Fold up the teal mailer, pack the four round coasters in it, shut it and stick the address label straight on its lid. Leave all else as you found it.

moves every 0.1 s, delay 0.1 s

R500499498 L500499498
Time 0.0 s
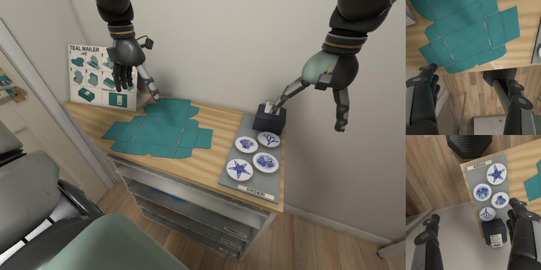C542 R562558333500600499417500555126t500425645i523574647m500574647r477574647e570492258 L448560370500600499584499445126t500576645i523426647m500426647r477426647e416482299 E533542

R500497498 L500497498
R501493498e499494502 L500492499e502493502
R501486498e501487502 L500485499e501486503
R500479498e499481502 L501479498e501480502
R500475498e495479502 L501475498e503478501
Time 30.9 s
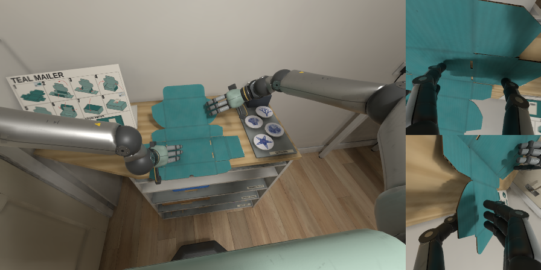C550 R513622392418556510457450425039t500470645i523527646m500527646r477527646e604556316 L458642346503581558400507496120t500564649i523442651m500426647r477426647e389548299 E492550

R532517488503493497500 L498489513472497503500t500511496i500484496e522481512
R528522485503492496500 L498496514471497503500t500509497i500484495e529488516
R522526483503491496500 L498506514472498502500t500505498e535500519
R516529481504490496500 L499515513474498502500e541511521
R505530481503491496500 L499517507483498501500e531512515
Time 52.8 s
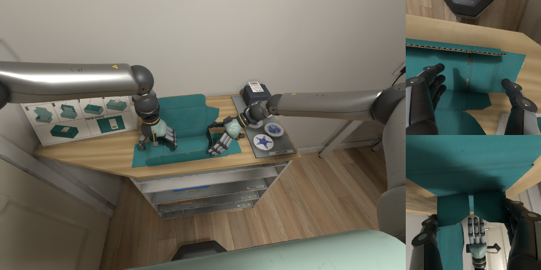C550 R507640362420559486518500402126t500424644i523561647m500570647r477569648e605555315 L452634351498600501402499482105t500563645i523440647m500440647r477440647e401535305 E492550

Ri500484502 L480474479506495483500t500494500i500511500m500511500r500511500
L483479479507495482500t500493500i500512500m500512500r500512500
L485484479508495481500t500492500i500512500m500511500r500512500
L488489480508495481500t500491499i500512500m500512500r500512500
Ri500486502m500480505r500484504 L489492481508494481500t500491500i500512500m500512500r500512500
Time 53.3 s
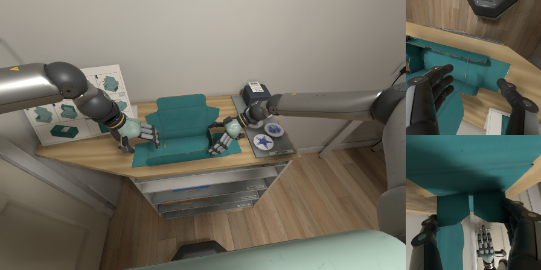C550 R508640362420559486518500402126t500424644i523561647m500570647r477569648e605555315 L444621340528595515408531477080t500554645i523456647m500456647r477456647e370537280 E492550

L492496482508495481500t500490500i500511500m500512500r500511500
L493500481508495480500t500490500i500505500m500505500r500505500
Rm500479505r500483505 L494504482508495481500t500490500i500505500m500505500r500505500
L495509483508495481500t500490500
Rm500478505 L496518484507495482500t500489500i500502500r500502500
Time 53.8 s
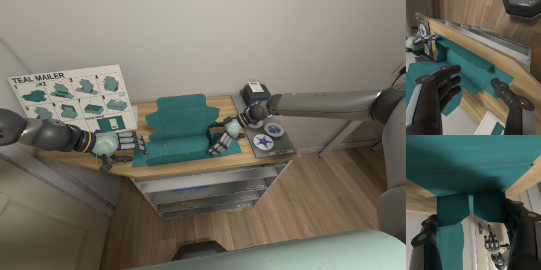C550 R508640362420559486518500402126t500424644i523561647m500570648r477569648e605555315 L440619331557576532428564475055t500541645i523469647m500469647r477469647e354550249 E492550

R500505498r500482504 L497530486506495485500t500494499i500504499m500504499r500504499
L499527491505497490500t500499500i500501500m500501500r500501500
Rm500477505r500481504 L499515495t500498500
Lt500494499i500502500m500502500r500502500
Lt500486497i500506499m500506499r500506499
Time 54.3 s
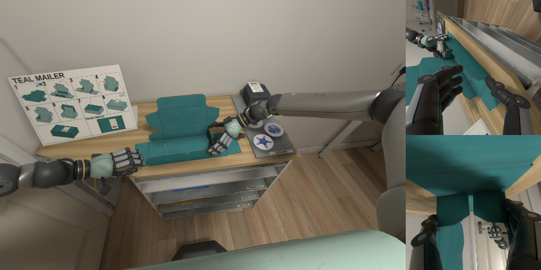C550 R508640362420559485518499402126t500424644i523561647m500570648r477569649e605556316 L439630325570558542446581478044t500534645i523472646m500472646r477472646e352557235 E492550

Lt500499500i500499500m500499500r500499500
hold
hold
L502499500
L503499500t500501500
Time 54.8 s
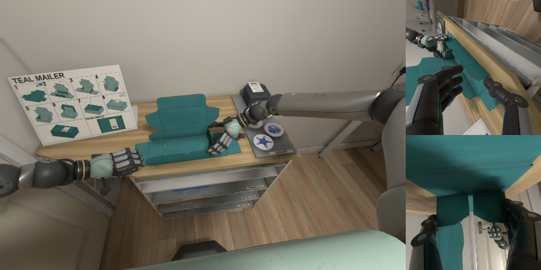C550 R508640362420559486518500402126t500423644i523561647m500569648r477568649e605556316 L439630325570558542446581478040t500530645i523472646m500472646r477472646e352557235 E492550

hold
hold
L511507506
L523514514500501500500
L527515518500502500500
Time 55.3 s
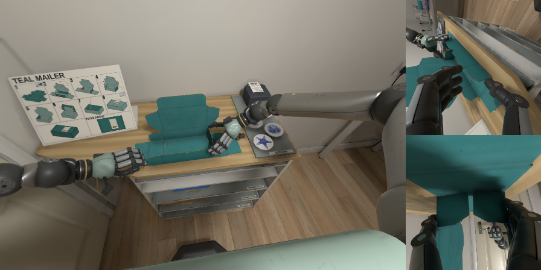C550 R508640362420559486517500402126t500423644i523561647m500569648r477568649e605556316 L442631327570558543446581478041t500530645i523472646m500471646r477471646e352557238 E492550

L524511520500502500500e508503539
L513505522500506500500e509499536
L502501525500513500500
L501501526500518500500
L506500526501521500500
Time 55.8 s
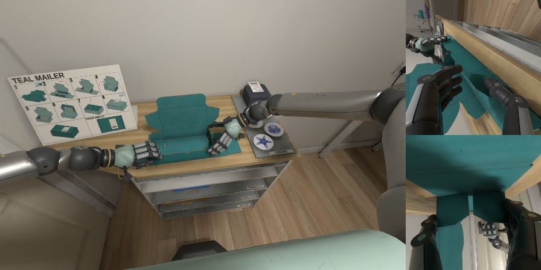C550 R508639362420559486517500402126t500423644i523560647m500569648r477568649e605555315 L451636338575558534444581484041t500530645i523471646m500471646r477471646e357559258 E492550

L514500522500517500500
L520499517500511500500
L524499511500507500500
L526499505501504500500
L529499497t500499501
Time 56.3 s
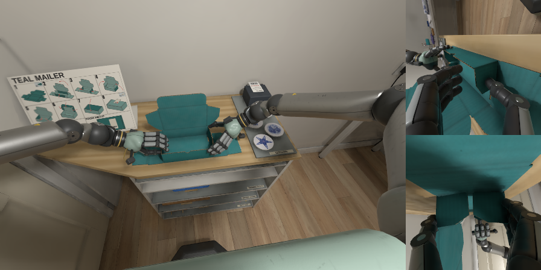C550 R508640362420559487516500401126t500422643i523560647m500569648r477568649e606555315 L458636348581558513442581499043t500532645i523471646m500471646r477471646e367559277 E492550

L529499492t500497501
L516500493
L502497497
L486488502t500498500
L473478505e492486491
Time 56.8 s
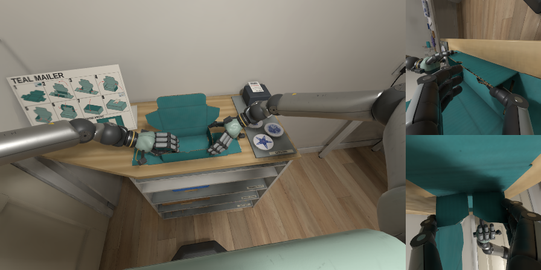C550 R508639362420559486517499401126t500422643i523560647m500569648r477568649e605555315 L468636346581558512442581501042t500531645i523471646m500471646r477471646e369560280 E492550

L468471503e489481488
L468471500502502501500
L465485501511509504500t500500499
L461499505522516507500
L461508508526519508500
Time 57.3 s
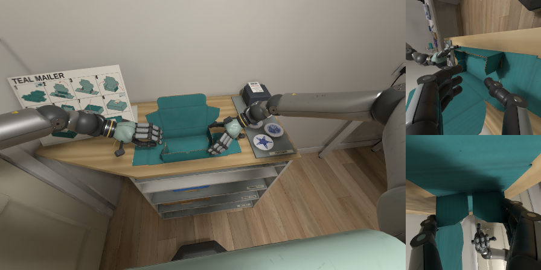C550 R508640362420559486517500401126t500422643i523560647m500568648r477567649e605556315 L451624348580559512440580511041t500530645i523471646m500471646r477471646e363552272 E492550

L462511511527520508500t500501500
L466514516527520508500
L470519522527519508500
L483524531522515507500
L496526534515510505500
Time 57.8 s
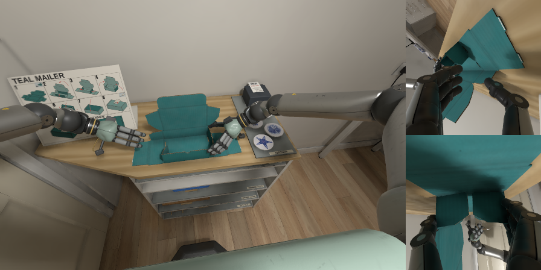C550 R508640362420559486517499401126t500422643i523560647m500568648r477567649e605556315 L431632357577563514446551567041t500530645i523471646m500471646r477471646e365550275 E492550

L502517522507505502500
L502506506502501501500
R500505497501500500500
L500499498
hold
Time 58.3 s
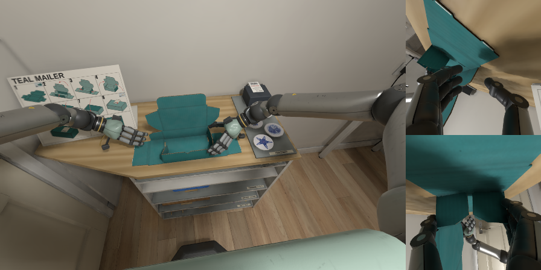C550 R508640362420559486517500401126t500422643i523560647m500568648r477567649e605556315 L431639366576564515452539578041t500530645i523471646m500471646r477471646e371553283 E492550

hold
L515499502e506499507
L530499504e509499513
L536498504500501500500
L533498502500500500500
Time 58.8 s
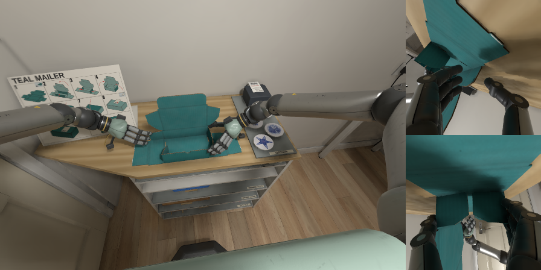C550 R508640362420559486517500401126t500422643i523560647m500568648r477567649e606556315 L437639368575564515451539578041t500530645i523471646m500471646r477471646e373553286 E492550

L523499490500494500500
L513500478499487500500
L512500474499481499500
L518500476499479498500
L523500482500480498500
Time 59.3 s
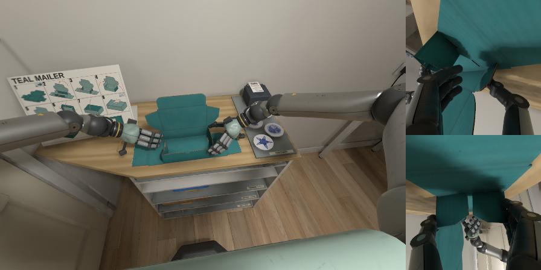C550 R508640362420559486517500402126t500422643i523560647m500568648r477568649e605556315 L449639361572564527439540569043t500532645i523471646m500471646r477471646e368554279 E492550

L526500489501481497500e496509493
L528500495502485497500t500498500e503508504
L529500500501491498500
L530500507501496499500t500494499i500501500m500501500r500501500
L530500512t500490499i500503500m500503500r500503500
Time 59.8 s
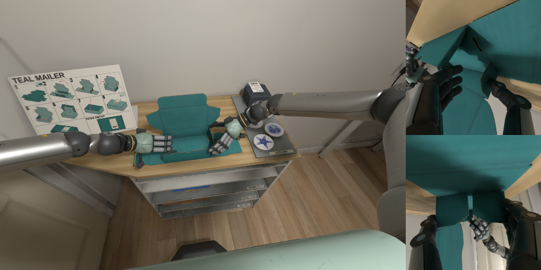C550 R509640362421559486517499401126t500422643i523560647m500569648r477568649e606555315 L460639358562561550422541547048t500537645i523472646m500471646r477471646e366558276 E492550

L518501511500501499500i500502500
L503498503t500493499i500502500
L487488492t500501500i500497500m500498500r500498500
L475477486
L470471487t500504501
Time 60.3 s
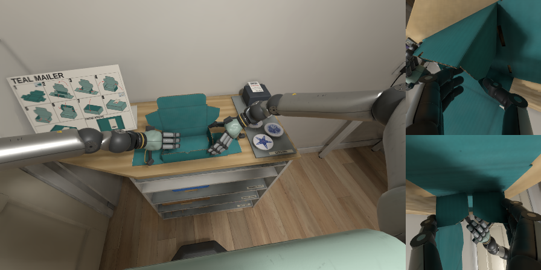C550 R508640362420559486517499401126t500422643i523560647m500569648r477568649e605555315 L466637359562561550422542547036t500527644i523474646m500474646r477474646e368559279 E492550

L469470490498500499500
L465480492489498497500t500501500e488482478
L461492492480496495500
L457499492476494494500
L457504491475494494500
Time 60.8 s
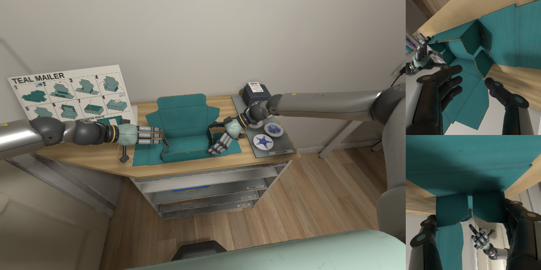C550 R508640362420559486517500401126t500422643i523560647m500569648r477568649e605556315 L447626354563565542422551537042t500531645i523471646m500471646r477472646e360551266 E492550

L458510492475494493500
L461518493475495493500
L471530494480496495500e507503517
L483537496487497497500e509508518
L492525498493499499500e507510513
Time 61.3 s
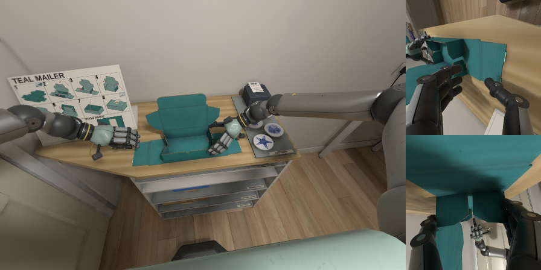C550 R508640362420559486517500401126t500422643i523560647m500569648r477568649e605556315 L427634350568571519427569502042t500531645i523471646m500471646r477471646e360550266 E492550

L498509498e503504507
hold
hold
R502502498500500505500 L500500500
R504500498499500510500
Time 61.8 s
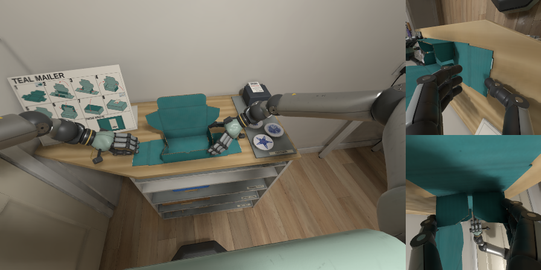C550 R508640362420559486517500401126t500422643i523560647m500569648r477568649e605556315 L425640349568572515428569497042t500531645i523471646m500471646r477471646e362552269 E492550

R506497499499500511500
R506495499499500511500
R504497498500501508500
L502499499
L508499500
